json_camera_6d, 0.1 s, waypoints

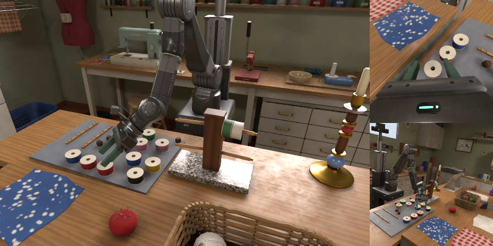R -268 111 833, -72 69 7, -36 -45 82, 63. Base. Camera 570, 0 -88 -48
{"arm": {"position": [-0.268, 0.111, 0.833], "rotation": [-0.596, -0.562, -0.574, -0.360, -0.452, 0.816], "gripper": 0.063}, "base": [0.000, 0.000, 0.000]}

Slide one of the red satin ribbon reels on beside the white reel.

{"arm": {"position": [-0.270, 0.136, 0.848], "rotation": [-0.593, -0.556, -0.582, -0.366, -0.458, 0.810], "gripper": 0.063}, "base": [0.000, 0.000, 0.001]}
